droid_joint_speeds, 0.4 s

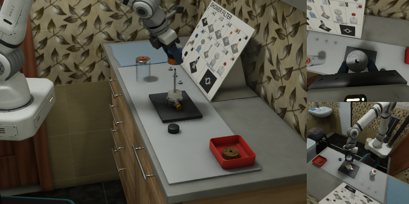R joints 6 19 99 27 43 -57, 656 3 1057, 39 27 -88, 56 -83 0, 46. Torso joints 459. Base. Camera 705 -1374 1604, -8 88 -46, 100 9 0

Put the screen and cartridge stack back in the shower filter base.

[0.01, 0.02, 0.03, 0.02, -0.06, -0.03, 0.68, 0.000, 0.000, 0.000, 0.000]
